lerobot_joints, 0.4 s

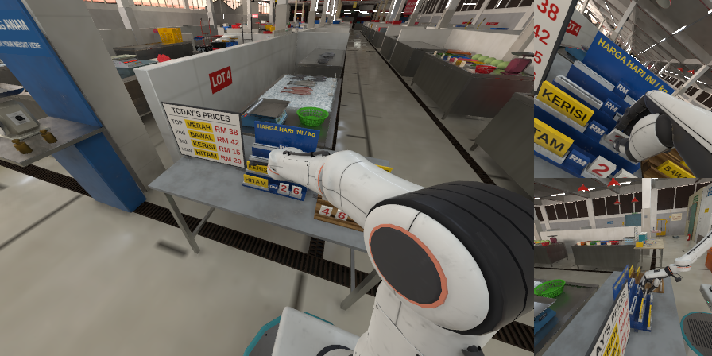R joints -37 11 110 -83 36 86, 648 313 106, 31 1 -95, 95 -1 31, 3, tips 21 53 177, 34 77 178, 10 79 178, -14 61 79, -31 59 72. Torso joints 351. Base. Head 20 42. Camera 20 186 637, 70 26 -67, 34 -94 0
{"j1.pos": -37.3, "j2.pos": 11.2, "j3.pos": 110.2, "j4.pos": -82.9, "j5.pos": 36.0, "j6.pos": 86.2, "grip.pos": 2, "thumb_x.pos": 21.4, "thumb_y.pos": 53.4, "thumb_z.pos": 176.8, "index_x.pos": 34.3, "index_y.pos": 77.4, "index_z.pos": 178.4, "middle_x.pos": 9.5, "middle_y.pos": 78.6, "middle_z.pos": 177.7, "ring_x.pos": -14.1, "ring_y.pos": 61.4, "ring_z.pos": 79.4, "little_x.pos": -31.3, "little_y.pos": 59.4, "little_z.pos": 72.1, "t1.pos": 350.9, "forward.pos": 0.0, "left.pos": 0.0, "turn_left.pos": 0.0, "pan.pos": 20.1, "tilt.pos": 41.7}

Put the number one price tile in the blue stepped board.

{"j1.pos": -36.6, "j2.pos": 12.6, "j3.pos": 109.1, "j4.pos": -83.3, "j5.pos": 35.3, "j6.pos": 86.7, "grip.pos": 0, "thumb_x.pos": 22.9, "thumb_y.pos": 65.8, "thumb_z.pos": 173.2, "index_x.pos": 32.3, "index_y.pos": 70.5, "index_z.pos": 175.6, "middle_x.pos": 9.0, "middle_y.pos": 73.8, "middle_z.pos": 175.5, "ring_x.pos": -14.3, "ring_y.pos": 61.8, "ring_z.pos": 79.0, "little_x.pos": -30.8, "little_y.pos": 59.4, "little_z.pos": 72.1, "t1.pos": 350.9, "forward.pos": 0.0, "left.pos": 0.1, "turn_left.pos": 0.0, "pan.pos": 19.9, "tilt.pos": 41.7}
